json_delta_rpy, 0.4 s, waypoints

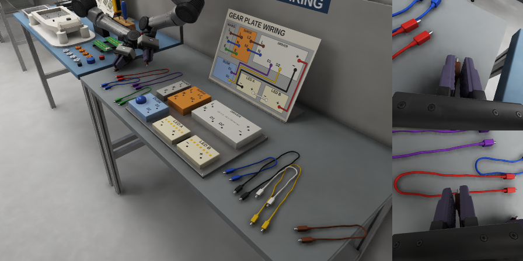R 149 -138 65, -45 -55 -70, -89 20 41, 11. L 32 -27 27, -83 -33 -45, -36 93 0, 12. Base. Camera -532 -1385 714, 48 62 -62, 78 -62 -1

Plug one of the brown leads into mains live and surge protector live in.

{"right": {"position": {"x": -3.4, "y": -1.3, "z": 3.2}, "rotation": {"roll": 1.2, "pitch": -0.9, "yaw": -1.0}, "grip": 0.00}, "left": {"position": {"x": -0.1, "y": 0.1, "z": 5.0}, "rotation": {"roll": 0.0, "pitch": -0.1, "yaw": 0.0}, "grip": 0.00}, "base": {"forward": 0.0, "left": -0.1, "turn_left": 0.0}}
